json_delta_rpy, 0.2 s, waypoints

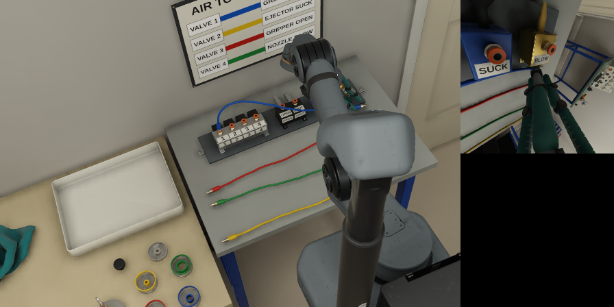R 640 -224 44, -10 -57 -82, 80 -54 28, 22. Base. Camera -339 367 1403, 57 -11 -81, -35 -93 -13

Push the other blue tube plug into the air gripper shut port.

{"arm": {"position": {"x": -0.1, "y": -9.7, "z": -13.6}, "rotation": {"roll": -0.2, "pitch": -0.7, "yaw": 0.4}}}
